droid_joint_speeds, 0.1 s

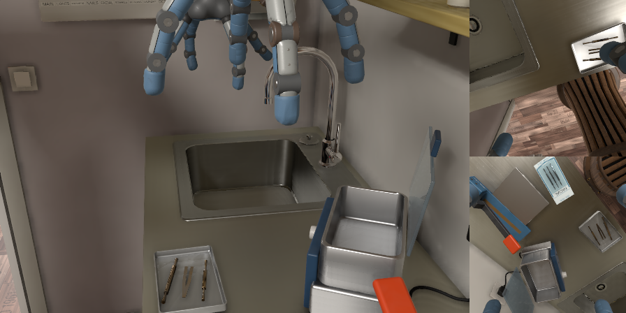R joints -46 105 74 112 71 99 21, 596 -323 510, 0 0 -100, 0 100 0, 195, tips 0 -110 179, 109 0 179, 0 109 179, -109 0 179. L joints 45 101 -88 113 -80 88 1, 619 160 389, 0 0 -100, 40 -92 0, 151, tips 0 89 179, 140 0 162, 0 -82 179, -141 0 162. Torso joints 528. Camera 473 -830 649, 17 89 -41, 98 -19 0

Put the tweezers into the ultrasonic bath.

[0.00, 0.00, 0.00, 0.00, 0.00, 0.00, 0.00, 0.00, 0.000, 0.000, 0.000, 0.000, 0.000, 0.000, 0.000, 0.000, 0.000, 0.000, 0.000, 0.000, -0.27, -0.10, -0.30, 0.16, -0.26, -0.24, 1.07, 0.31, 0.000, -0.028, 0.000, 0.000, 0.000, 0.000, 0.000, 0.034, 0.000, 0.000, 0.000, 0.000, 0.000]
